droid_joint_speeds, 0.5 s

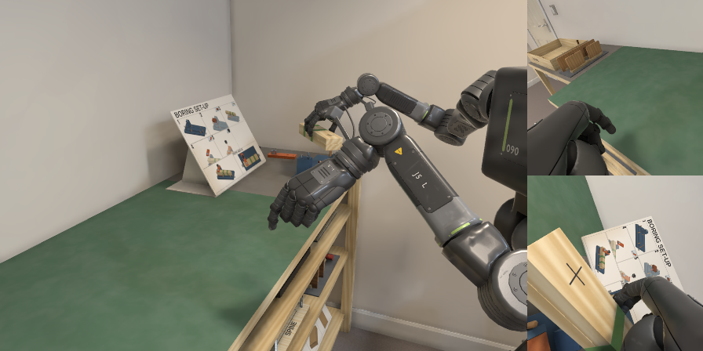R joints -37 56 66 106 68 -65 -28, 316 -650 174, 20 -35 -91, 98 9 18, 50, tips 16 13 125, 24 78 126, 7 79 126, -10 43 56, -22 42 51. L joints 55 13 -47 105 15 -99 82, 545 26 174, 23 -33 -91, -90 -43 -7, 44, tips 14 -6 125, 15 -87 125, 6 -44 74, -10 -40 66, -21 -39 59. Torso joints 320. Base. Camera 688 711 498, -12 -94 -32, -99 13 0

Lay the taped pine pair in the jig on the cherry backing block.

[0.06, -0.24, -0.12, -0.01, -0.91, -0.03, 0.82, 0.64, 0.000, 0.000, 0.000, 0.000, 0.000, 0.000, 0.000, 0.000, 0.000, 0.000, 0.000, 0.000, 0.000, 0.000, 0.000, 0.00, 0.00, 0.00, 0.00, 0.00, 0.00, 0.00, 0.54, 0.000, 0.000, 0.000, 0.000, 0.000, 0.000, 0.000, 0.000, 0.000, 0.000, 0.000, 0.000, 0.000, 0.000, 0.000, 0.000, 0.000, 0.000, 0.000]
